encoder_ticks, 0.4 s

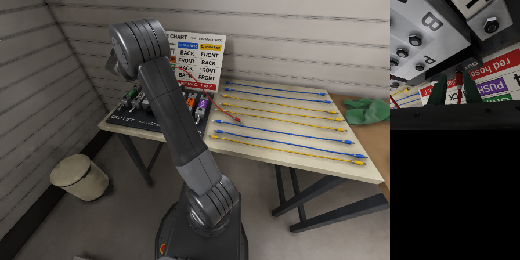R joints -53 45 62 -38 78 100, 573 369 94, 46 -39 -80, 61 79 -3, 26. Torso joints 287. Base. Head 13 48. Camera -92 20 506, 65 15 -74, 23 -97 0
1447,2557,2757,1614,2937,3184,26,287,0,0,2048,2197,2595

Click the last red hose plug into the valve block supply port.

1464,2479,2832,1711,2940,2991,26,287,0,0,2048,2197,2595
